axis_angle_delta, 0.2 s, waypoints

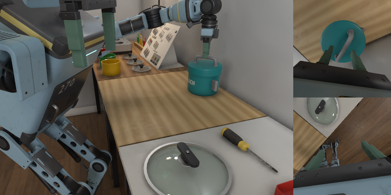R 402 -331 348, 0 0 -100, 0 -100 0, 110. L 602 345 187, 0 1 -100, 13 99 1, 52. Base. Camera 593 -690 438, -24 87 -43, 97 26 -2

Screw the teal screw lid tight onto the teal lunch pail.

right position: 0.0 0.0 0.0
left position: 0.1 -0.1 1.5; rotation: 0.00 0.00 1.00 25.5
base: 0.0 0.0 0.0
